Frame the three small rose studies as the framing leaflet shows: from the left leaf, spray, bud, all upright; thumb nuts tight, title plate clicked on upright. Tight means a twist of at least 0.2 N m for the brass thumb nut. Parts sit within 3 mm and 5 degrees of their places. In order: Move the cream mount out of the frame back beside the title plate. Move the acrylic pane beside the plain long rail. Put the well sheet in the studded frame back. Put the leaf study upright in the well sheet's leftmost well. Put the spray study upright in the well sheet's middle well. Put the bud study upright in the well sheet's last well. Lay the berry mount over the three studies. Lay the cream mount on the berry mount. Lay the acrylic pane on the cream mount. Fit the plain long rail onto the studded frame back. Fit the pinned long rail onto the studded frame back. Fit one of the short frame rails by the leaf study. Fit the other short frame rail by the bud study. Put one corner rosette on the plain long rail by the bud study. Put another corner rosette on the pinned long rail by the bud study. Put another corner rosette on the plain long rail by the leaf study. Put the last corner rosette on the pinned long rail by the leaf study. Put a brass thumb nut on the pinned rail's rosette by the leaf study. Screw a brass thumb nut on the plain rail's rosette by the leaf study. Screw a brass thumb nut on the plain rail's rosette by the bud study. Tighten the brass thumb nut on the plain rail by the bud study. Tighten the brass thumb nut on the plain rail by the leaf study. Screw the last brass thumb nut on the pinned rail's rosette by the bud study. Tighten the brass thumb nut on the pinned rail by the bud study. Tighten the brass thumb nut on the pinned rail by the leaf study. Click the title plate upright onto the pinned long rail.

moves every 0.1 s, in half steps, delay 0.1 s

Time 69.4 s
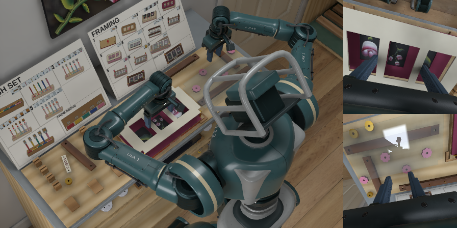C557 R552870562498600499425498434037e625828548 L501883495500600500426500433096e454825435

hold
hold
L500500500
hold
L500502500
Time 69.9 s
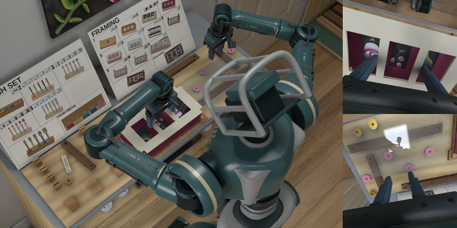C557 R552870562498600499425498434037e625827548 L501883495500600500426500433096e454825435

L501508501
L501512501
L500514500500498500500
L500510500
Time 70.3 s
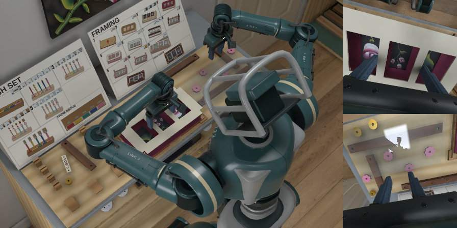C557 R552870562498600499425498434037e625827548 L501885495500600500426500433096e454826436

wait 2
L500500500
hold
L501502499500500497500
L503504500500500494500
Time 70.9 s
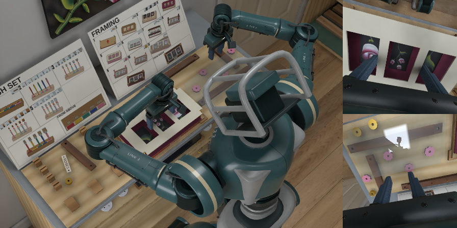C557 R552870562498600499425498434037e625827548 L501886495501600500426501433096e454827435

L503506500
L501506501500500497500
hold
L497502503
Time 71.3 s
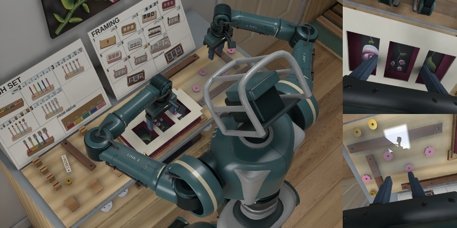C557 R552870562498600499425498434037e625827548 L501887495503600500426503433096e454828435

L497502503
L499504501
L500506500
L500504497
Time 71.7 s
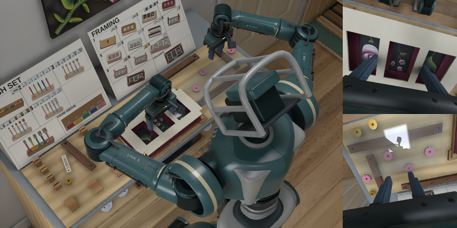C557 R552870562498600499425498434037e625827548 L501888495503600500426503433096e454828435

L498502496
L498502496
L499504499
L497504503
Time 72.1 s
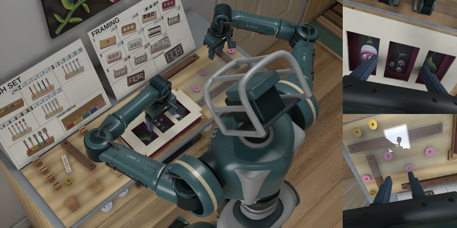C557 R552870562498600499425498434037e625827548 L501889495503600500426502433096e454828434

L497504503
L499504501
L499504501500500503500
L500502500500500506500
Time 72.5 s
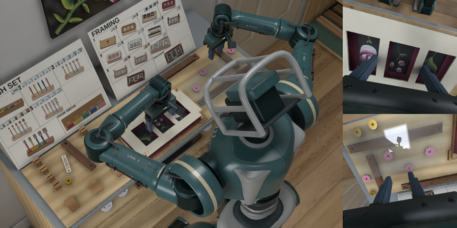C557 R552870562498600499425498434037e625827548 L501889495503600500426502433096e454829435

L500500500500500506500
hold
hold
L500512500
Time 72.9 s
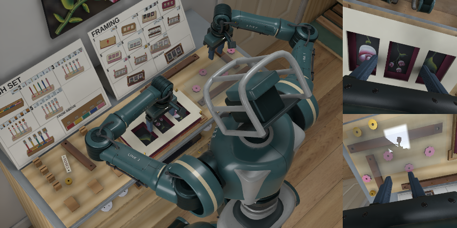C557 R552870562498600499425498434037e625827548 L501889495500600500426500433096e454828435

L501522499
L501520499
L501512501
hold
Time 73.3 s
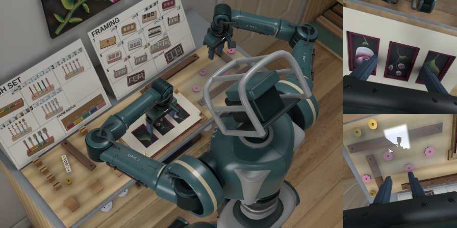C557 R552870562498600499425498434037e625827548 L501893495500600500426500433096e455830436

L500502500
hold
hold
R529518510497500500524 L501500499500500500510
R559534518494500503500
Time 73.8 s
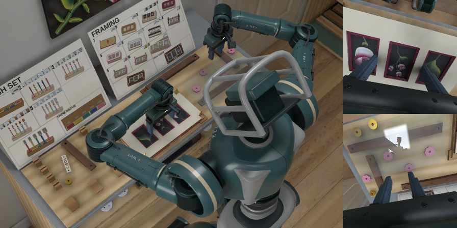C557 R554871563498600499425498434043e627828548 L501894495500600500426500433096e455830436

R573542523493500507500
R572540522493500507500 L501494501500500500460
R569540522495500506500 L508472510500500500460
R569540522495500506500 L521452522501500499460
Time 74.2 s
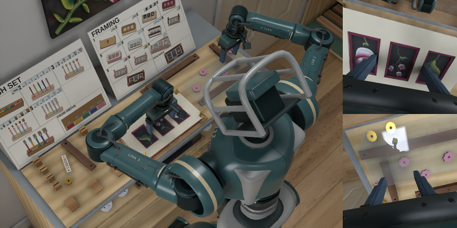C557 R569880568493600494425491434061e642829542 L502891496500600500426500433093e455829436

R570540524495500506500 L542464540503500497500
R566538522495500506500 L559488557504500496500
R542524514 L567502566505502494500
L568504568505502494500
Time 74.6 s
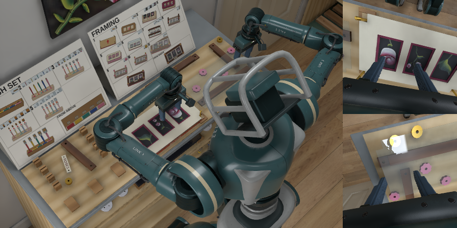C557 R582888572490599491426486434061e650828536 L513887507503600503426504433062e463828447

R500500500 L568502568505500494500
L568502568507500493500
L567504566507500495500
L564504564507500495500
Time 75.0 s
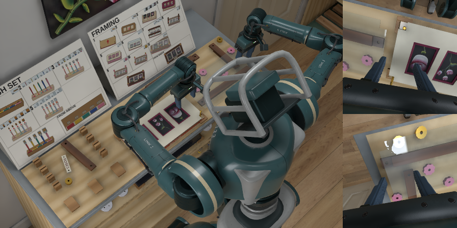C557 R582888572490599491426486434061e650827536 L528887521507600507426510433062e476830459

L558506555
L546508545
L527506527
hold
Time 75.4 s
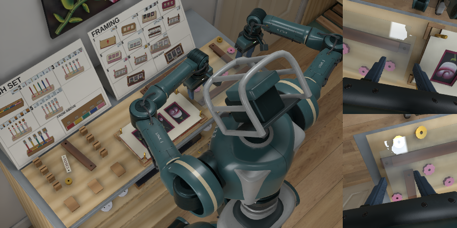C557 R582888572490599491426486434061e650827536 L538889530509599508426512434062e488831466

hold
hold
R500518503 L499518501
R500532503 L500534503
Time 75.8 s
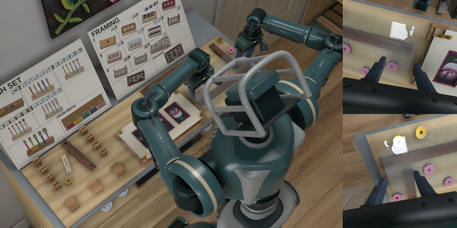C557 R582889572490599491426486434061e650828536 L538890531509599509426512434062e488831465

R500530500 L501532501
R500518500 L500518500
hold
L500502500
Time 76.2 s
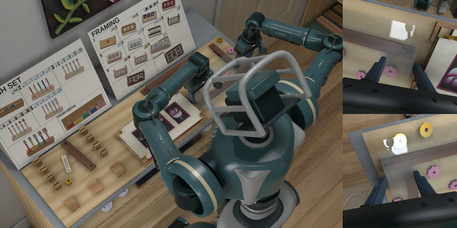C557 R582893572490599491426486434061e650829537 L538894531509599509426512434062e488834465

R497500497 L503502503
R494500495 L506500505
R493500493 L506500505
R493500493 L506500505
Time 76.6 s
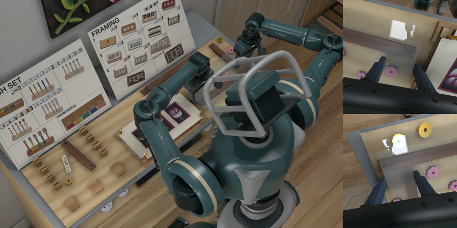C557 R582893572490599491426487434062e650829537 L538895531508599508426512434063e489834466

L507498504
L507498504
hold
hold
R494480495499498501500 L507478504
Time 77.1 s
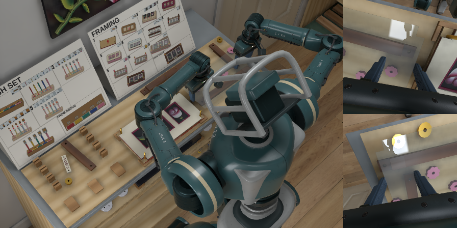C557 R582893572491599492425488434062e650829537 L538895532508599508426511433063e490834466

R493458493 L507456504
R488438489 L501436499503500497500
R479432481 L494430489
R454450458 L469448466
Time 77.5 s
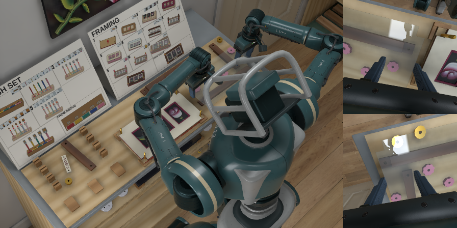C557 R581884571491599492426488434062e650827537 L537885531508599508426511433063e487828466

R427474434e471498520 L442474442
R414490419 L427490431
R413496418500500503500 L426496427
R415500418 L429498427
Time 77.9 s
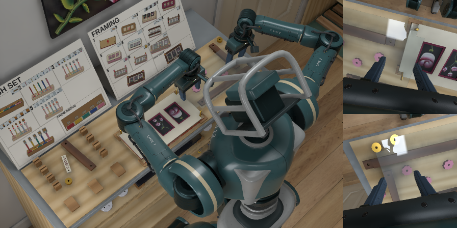C557 R567879558491599492426488434062e642828541 L524880518508599508426511433063e469826454

R414500416 L427500426
R413500418 L426500427
R413498418e419512527 L426500427
R414498416e413508524 L426498427
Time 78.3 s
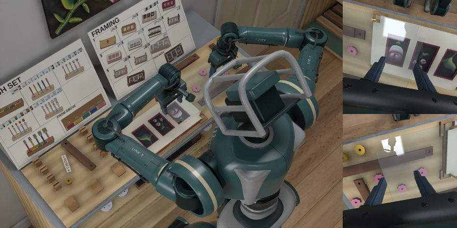C557 R550880542491599493425489435062e627831547 L507881502508599508426511433063e454827436

R414498416 L427498426
R414500416 L427500426
R415500418 L427500428
R421504423 L433504434
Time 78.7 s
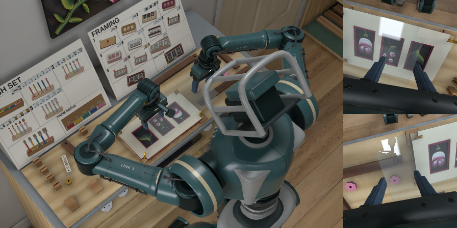C557 R533880526492599492425489434062e607833550 L490881486508599508426511433063e446827414

R429506433 L443506443
R455504457 L469504466
R481500480 L492502490
hold
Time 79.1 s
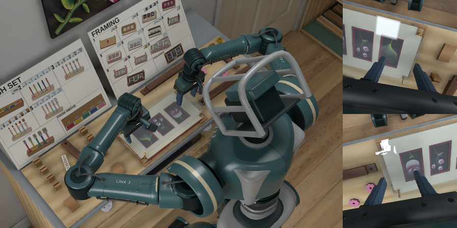C557 R522881515492599492425489434062e595835549 L479882475508599508426512433063e444828402

hold
hold
R493506493 L506504503
R491512495 L506510503501500499500
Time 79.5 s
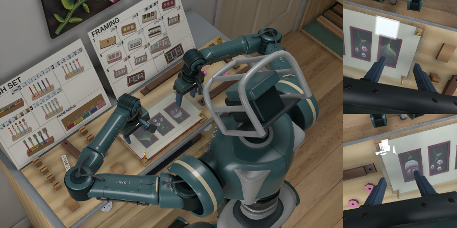C557 R522881515491599492425488434062e595835549 L479882475508599508426511433063e444828402

R491514495 L506514503
R494514495499498504500 L506514505
L506508505
hold
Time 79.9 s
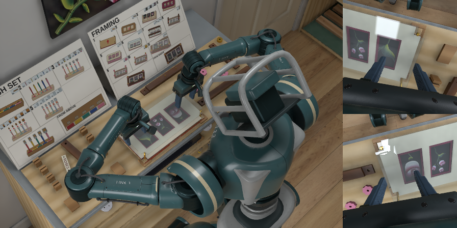C557 R522885515491599492426488434062e596837549 L479885475508599507426511433063e444829402

hold
R495498493497500497500 L509504505501500493500
R497498494497500494500 L512510505499500489500
R497500494 L510508504
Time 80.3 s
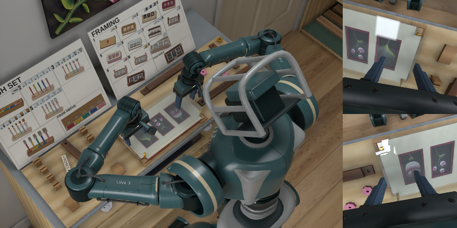C557 R522885515493599492425490434062e594837549 L479886475510599507427512433063e444830402

R494502495497498500500 L509504505
R493502496 L506502505
R491502498497500503500 L505502507
R493502496 L505502507
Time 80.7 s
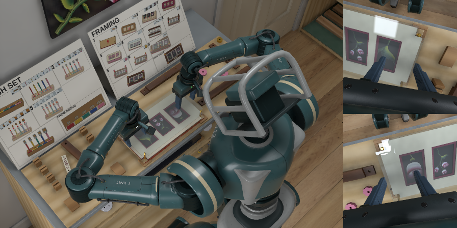C557 R522885515495600491425491434062e594837549 L479888475512599506427513433063e444830402

R494502495 L506502505
R494502492 L506502503503500497500
R494500489 L506502500
R494502489 L506502500
